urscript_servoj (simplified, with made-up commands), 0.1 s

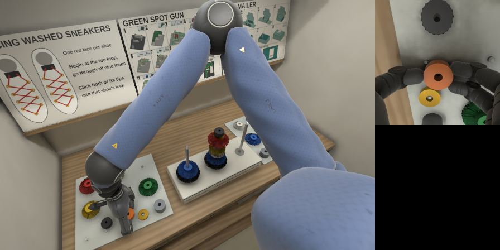R joints 131 0 -115 120 -49 24 -134, 517 166 818, 0 -1 -100, 95 -30 0, 36, tips 0 -31 158, 15 28 160, -15 27 160. Torso joints 447. Base. Camera 152 131 1542, 61 -41 -68, -57 -82 -2
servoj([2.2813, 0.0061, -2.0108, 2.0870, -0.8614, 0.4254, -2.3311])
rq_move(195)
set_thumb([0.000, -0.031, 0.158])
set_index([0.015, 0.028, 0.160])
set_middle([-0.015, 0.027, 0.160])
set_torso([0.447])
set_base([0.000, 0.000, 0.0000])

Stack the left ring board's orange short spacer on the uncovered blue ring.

servoj([2.3157, 0.0418, -1.9850, 2.0942, -0.8743, 0.4681, -2.3327])
rq_move(220)
set_thumb([0.000, -0.026, 0.156])
set_index([0.015, 0.023, 0.159])
set_middle([-0.015, 0.023, 0.159])
set_base([0.000, 0.000, 0.0002])
